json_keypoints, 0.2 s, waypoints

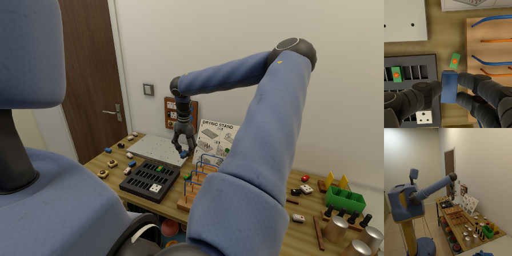R 710 79 191, -1 0 -100, -10 -99 1, 18, tips 0 -19 176, 15 21 178, -15 22 177. Base. Camera -19 -268 738, 82 34 -45, 39 -92 2
{"arm": {"points": [711.5, 79.0, 310.7, 712.1, 97.4, 190.6, 708.1, 59.7, 190.8], "thumb": [0.0, -19.0, 176.0], "index": [15.2, 21.2, 177.7], "middle": [-15.2, 21.6, 177.5]}, "base": [0.0, 0.0, 0.000]}

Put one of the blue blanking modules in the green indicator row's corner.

{"arm": {"points": [698.5, 124.1, 282.7, 696.5, 135.9, 162.7, 695.9, 112.5, 162.7], "thumb": [0.0, -3.2, 169.5], "index": [15.2, 7.5, 172.9], "middle": [-15.2, 8.8, 173.6]}, "base": [0.0, 0.1, 0.000]}
